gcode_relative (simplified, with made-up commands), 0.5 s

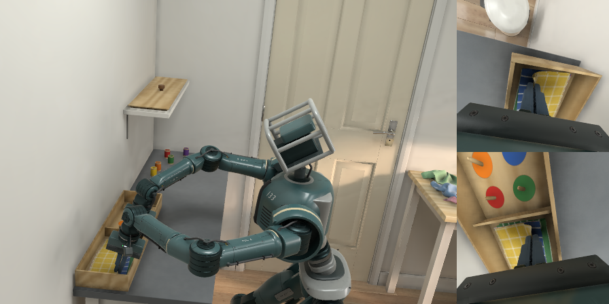R 601 20 825, 23 0 -97, -97 0 -23, 2. L 599 210 826, 25 0 -97, 97 1 25, 2. Base. Camera 256 1441 1752, 2 -93 -36, -100 -5 9

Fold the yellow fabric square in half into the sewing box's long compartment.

T1 G91 G1 X-4.5 Y0.2 Z-5.6 A0.0 B1.2 C-0.1 S1.9
T2 G91 G1 X-4.3 Y0.1 Z-5.7 A-0.3 B1.6 C0.0 S0.6
